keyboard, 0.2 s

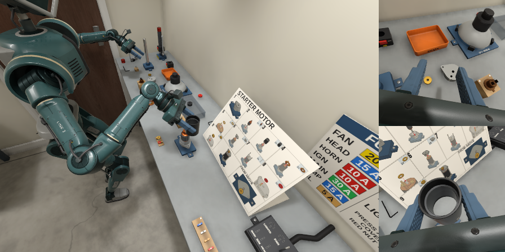R 32 472 472, 78 60 -18, -22 -1 -98, 55. L -321 510 1176, 81 57 -12, -15 0 -99, 49. Base. Camera 673, 2 71 70, 100 -3 0

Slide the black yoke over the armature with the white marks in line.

R> x8 B -3 17 0.0
